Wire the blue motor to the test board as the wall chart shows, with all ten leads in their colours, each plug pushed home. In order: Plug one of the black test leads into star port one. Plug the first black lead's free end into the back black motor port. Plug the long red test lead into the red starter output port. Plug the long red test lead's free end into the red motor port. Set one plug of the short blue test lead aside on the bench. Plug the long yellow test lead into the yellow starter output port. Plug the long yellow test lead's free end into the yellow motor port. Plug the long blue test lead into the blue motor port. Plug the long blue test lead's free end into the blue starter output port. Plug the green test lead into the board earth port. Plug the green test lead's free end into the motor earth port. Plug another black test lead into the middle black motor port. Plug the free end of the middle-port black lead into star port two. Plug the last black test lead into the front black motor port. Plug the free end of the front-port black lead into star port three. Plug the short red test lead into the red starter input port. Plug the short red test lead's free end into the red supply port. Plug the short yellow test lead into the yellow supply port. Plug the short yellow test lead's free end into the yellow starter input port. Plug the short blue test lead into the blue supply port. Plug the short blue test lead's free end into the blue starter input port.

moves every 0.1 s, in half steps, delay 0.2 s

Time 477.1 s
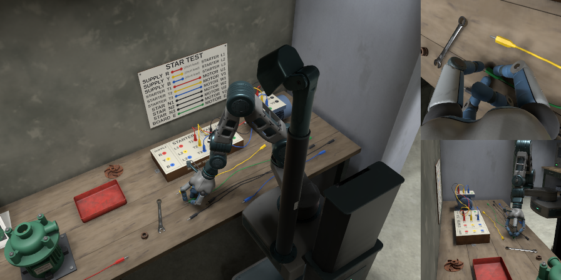C541 R460803501454588494588547511000t500467657i520500656m500477598r484500655e513677505

hold
Rr500500501
hold
Rr501500500
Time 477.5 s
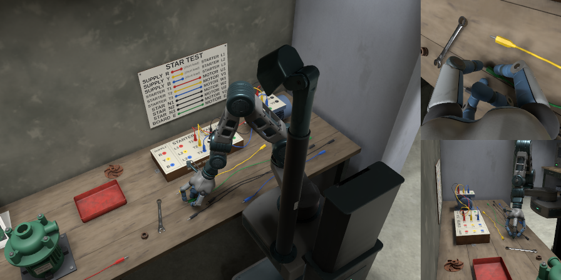C541 R460803501454588494588547511000t500465658i522500657m500477598r477500657e513677505

hold
R500498500501500498500
R500492500505492491500
R498486499510484482500
R497482500511480478500
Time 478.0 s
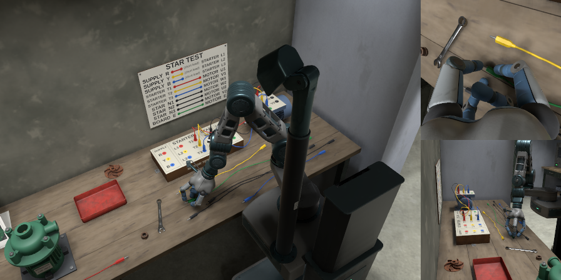C541 R460803501455589494588546512000t500465658i522500657m500477598r478500657e513677505

R497480500511480478500
R497480500511480478500
R500482500509480476500
R505478497508480475500
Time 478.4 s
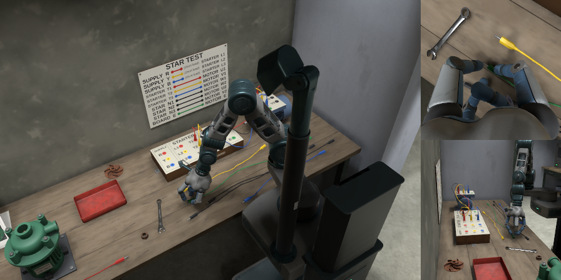C541 R460799501470595496591530528000t500465658i522500657m500477598r478500657e514674503

R513476497508480475500
R521472497506478477500
R524472496506480477500
R521478497503484481500
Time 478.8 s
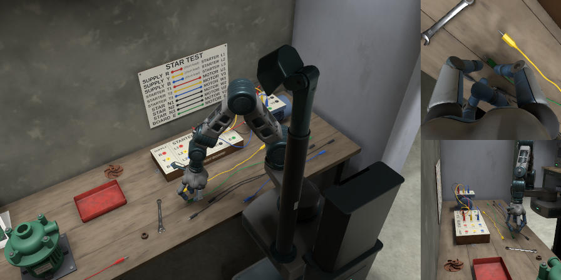C541 R462794500487599498590512543000t500465658i522500657m500477598r478500657e513672501

R514486496503490487500
R508494499501494493500
hold
hold
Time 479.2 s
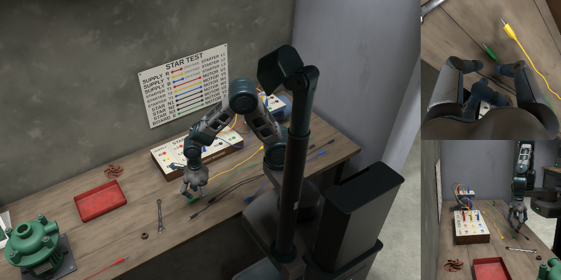C541 R467790500499600500585501552000t500465658i522500657m500477598r478500657e514670500

hold
hold
hold
hold
Ri498500500r502500500
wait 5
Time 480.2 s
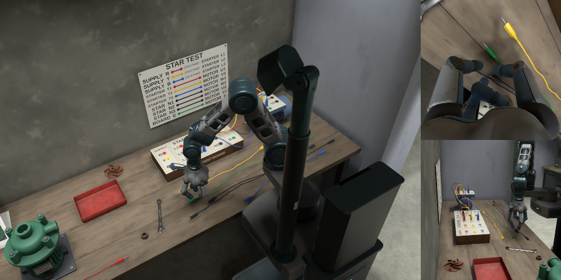C541 R467790500500600500585500553000t500465658i520500657m500477598r480500657e514670500

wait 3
R488512505500504503500
R474528512498508506500
R466542516495510509500
R466548516495510509500
R478542510
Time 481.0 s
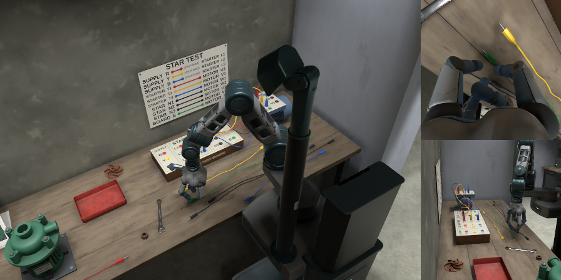C541 R463794501497600499587503549000t500465658i520500657m500477598r480500657e511672501

R492530504497502503500
R500520500
R502514501
R500512500
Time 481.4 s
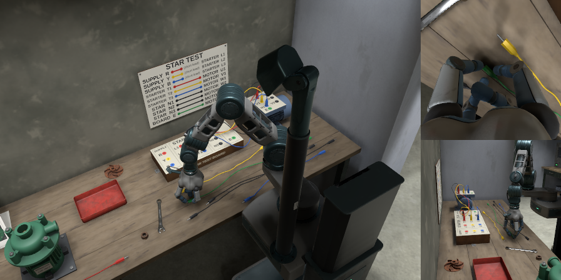C541 R459802503494600497589507546000t500465658i520500657m500477598r480500657e504677503

R500508500
R503508500
R503506500501500498500
R503506500
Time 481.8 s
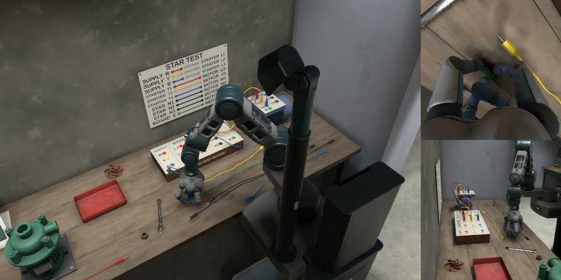C541 R459804503493600496588508546000t500466657i520500657m500477598r480500657e503678503

Rt500499501
Rt500498501
hold
Ri496500500r507500500
Rr514500494
Rr515500493
Rr516500491
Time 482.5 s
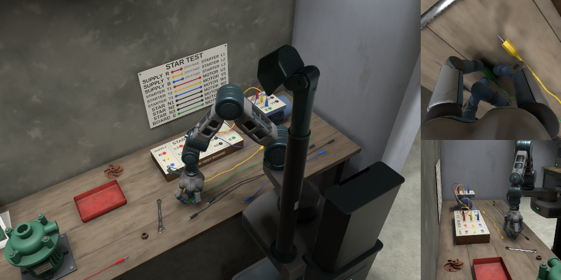C541 R459804503492600496588508546000t500466657i519500657m500477598r481500657e503678503

Rt500500501i496500500r515500491
Rt500502500i493500499r515500490
Rt500503500i490500498r515500490
Rt500504499i488500497r514500490
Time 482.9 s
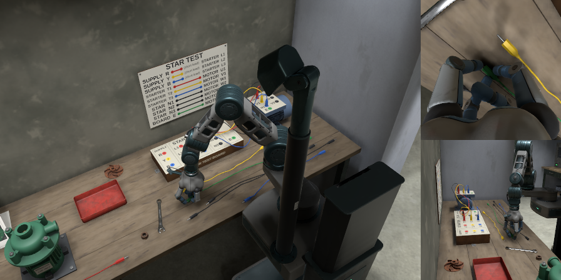C541 R459804503493600497588508546000t500464658i519500658m500477598r492500653e503678503

Rt500503498i486500494r514500490
hold
hold
hold
